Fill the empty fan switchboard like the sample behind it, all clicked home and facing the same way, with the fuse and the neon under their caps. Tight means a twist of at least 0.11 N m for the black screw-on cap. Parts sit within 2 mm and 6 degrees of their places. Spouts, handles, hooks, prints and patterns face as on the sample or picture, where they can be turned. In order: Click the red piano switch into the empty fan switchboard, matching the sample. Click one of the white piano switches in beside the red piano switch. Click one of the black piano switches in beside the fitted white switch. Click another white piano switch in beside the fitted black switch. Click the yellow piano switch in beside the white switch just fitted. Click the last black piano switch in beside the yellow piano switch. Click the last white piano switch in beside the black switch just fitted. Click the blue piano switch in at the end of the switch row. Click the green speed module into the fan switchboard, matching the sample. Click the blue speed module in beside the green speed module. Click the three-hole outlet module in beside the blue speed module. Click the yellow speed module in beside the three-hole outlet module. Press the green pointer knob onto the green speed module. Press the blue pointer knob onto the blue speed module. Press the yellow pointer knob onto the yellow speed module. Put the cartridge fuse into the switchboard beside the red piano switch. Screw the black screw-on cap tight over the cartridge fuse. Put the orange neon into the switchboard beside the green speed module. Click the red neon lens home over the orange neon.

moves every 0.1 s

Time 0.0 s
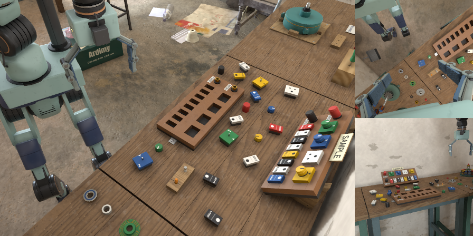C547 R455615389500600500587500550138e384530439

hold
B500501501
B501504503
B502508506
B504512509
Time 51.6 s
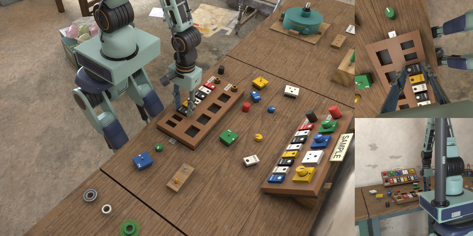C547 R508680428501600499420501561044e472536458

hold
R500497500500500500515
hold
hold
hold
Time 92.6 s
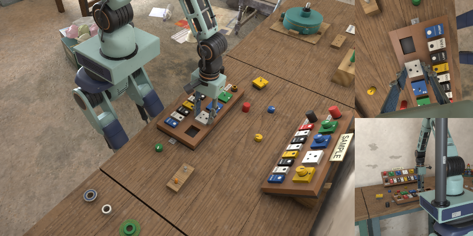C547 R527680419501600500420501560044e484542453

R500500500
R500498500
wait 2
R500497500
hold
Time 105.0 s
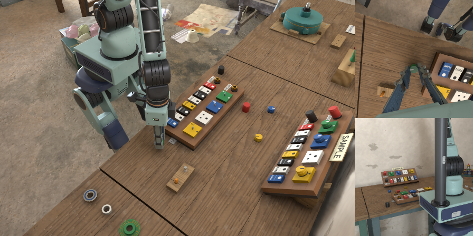C547 R489680392501600499508501600024e474542443

R528469526500484500500
R538479536500479501500
R543490541500476501500
R546497543500474500500
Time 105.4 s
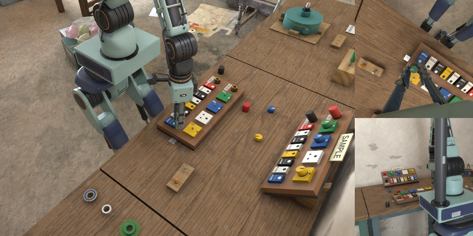C547 R506672408500600498476502597024e473537456

R546499543501474499500
R546500544501473500500
R546500544501474500500
R547500544501474499500
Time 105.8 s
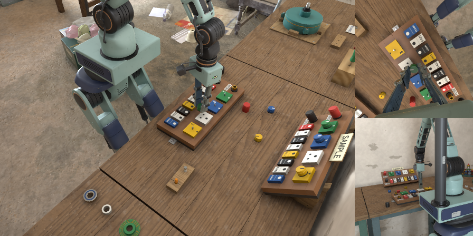C547 R526672427500600499440501580024e478537461

R546500543501474499500e518505511
R545500542500474499500
R542501540500476500500
R531500530500482500500
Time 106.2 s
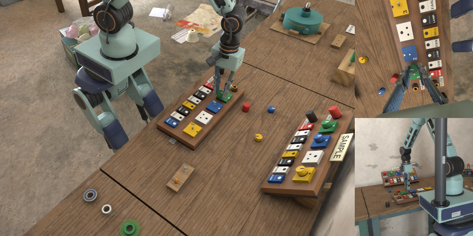C547 R545672444500600499415500553024e486539466

R520500519501489499500
R510500509501494499500
R503500503
hold
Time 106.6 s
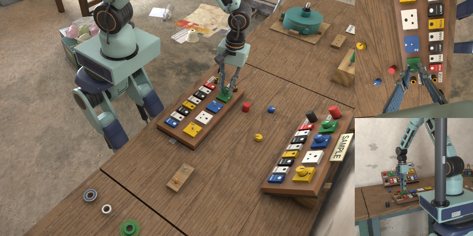C547 R549672448500600499411501546024e489541467

hold
hold
hold
R500502499500499500500
R500505499500498500500
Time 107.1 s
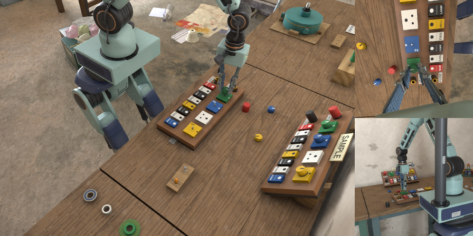C547 R549673447500600499411501545024e489541466

R500506499500498500500
R500506500
R500508500
R500510500
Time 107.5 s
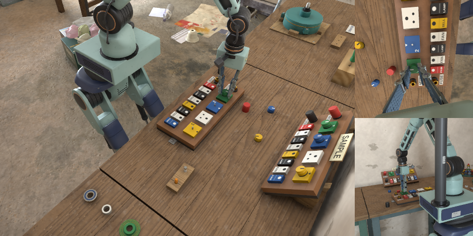C547 R549676447500600499410501544024e490542466

R500507500
R500503500500500500510
hold
hold
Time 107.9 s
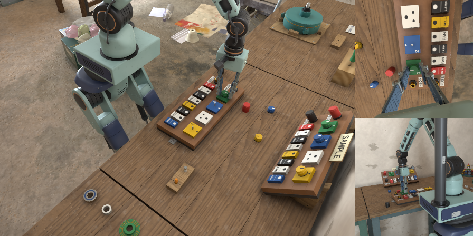C547 R549677447500600499410500544034e492543465

hold
R500499500
R500495500
R500491500
R500489500
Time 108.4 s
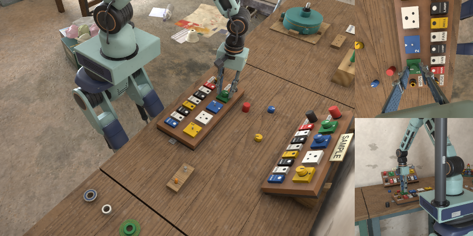C547 R549675447500600499410501544034e490542465

R500490500
R500493500
hold
hold
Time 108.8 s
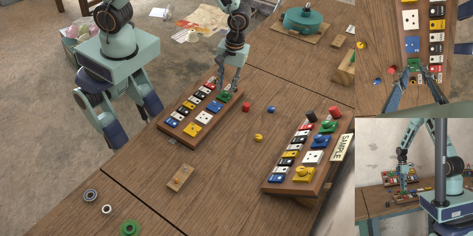C547 R549672447500600499410501544034e489541466

R500500500500500500466
hold
hold
hold
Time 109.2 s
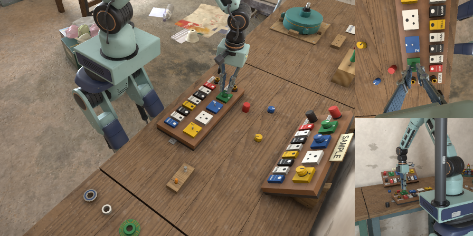C547 R549672447501600499410501544009e489541466

hold
hold
R500501500
R500505500
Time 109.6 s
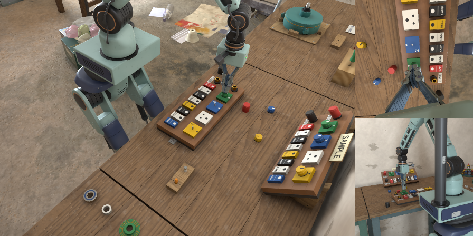C547 R549673447501600499410501544000e489541466

R500509500
R500511500
R500512500
R500516500
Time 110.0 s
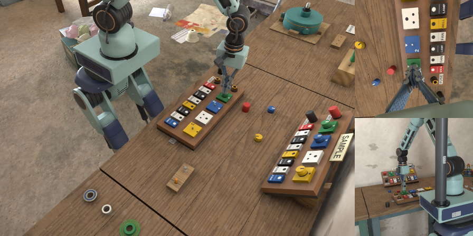C547 R549674447501600499410501544000e490541465

R500518500
hold
hold
R500511500
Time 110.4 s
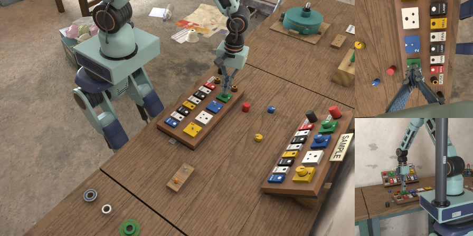C547 R549674448501600499410501544000e490542465

R500504500
R500497500
R500490500500500500534
R500486500
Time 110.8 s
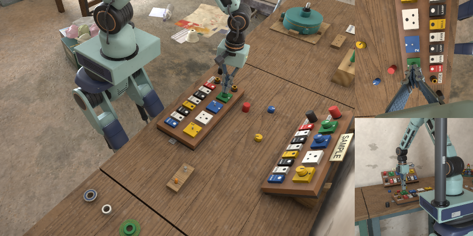C547 R549672448501600499410501544003e489541466

R500488499
R500494499
hold
hold
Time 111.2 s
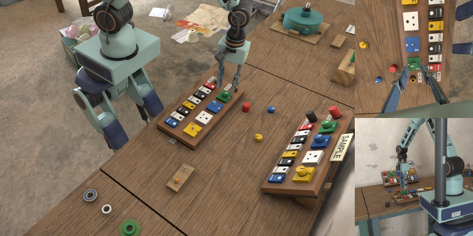C547 R549669447501600499410501544040e487540466

hold
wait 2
R508500498500501500500
R519501496500503500500
R535501493500506500500
